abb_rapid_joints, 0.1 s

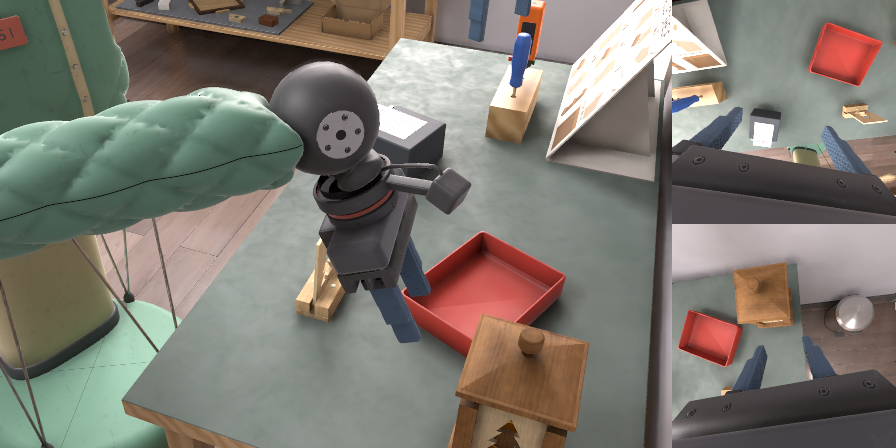R joints 95 32 -88 95 -98 73 -144, 889 -30 1039, 34 21 -92, 47 -88 -3, 50. L joints 116 69 -101 111 103 -99 42, 679 440 1119, 0 0 -100, 0 -100 0, 110. Torso joints 609. Camera 1154 -430 1511, -53 58 -62, 74 67 0
T_ROB_R: MoveAbsJ [95.0,32.4,-88.4,94.7,-98.0,73.4,-143.9], vmax, fine, tool0;
T_ROB_R: g_MoveTo 50.1;
T_ROB_L: MoveAbsJ [116.0,69.5,-101.4,110.9,102.7,-98.6,41.6], vmax, fine, tool0;
T_ROB_L: g_MoveTo 110.0;
Set_torso [608.5];

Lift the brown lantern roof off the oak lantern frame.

T_ROB_R: MoveAbsJ [93.3,28.5,-88.1,89.9,-101.0,68.3,-149.3], vmax, fine, tool0;
T_ROB_L: MoveAbsJ [116.0,69.4,-101.4,111.0,102.7,-98.6,41.6], vmax, fine, tool0;
